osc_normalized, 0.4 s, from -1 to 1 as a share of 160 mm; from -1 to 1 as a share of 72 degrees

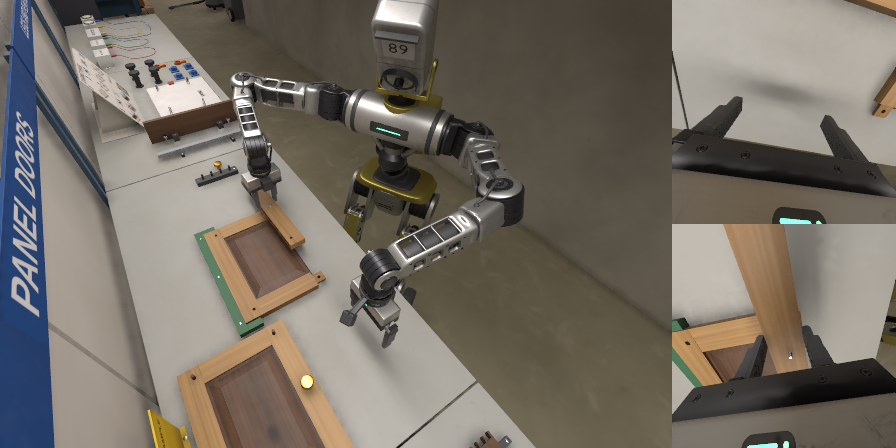R 334 -309 78, -1 -1 -100, -90 43 0, 49. L 565 180 113, 0 0 -100, -46 -89 0, 110. Base. Camera 915 279 825, -59 -33 -73, -50 87 1

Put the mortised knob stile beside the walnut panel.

[0.070, 0.575, -0.060, 0.003, 0.001, -0.016, 0.28, 0.000, 0.000, 0.000, 0.000, 0.000, 0.000, -1.00, 0.000, 0.000, 0.000]
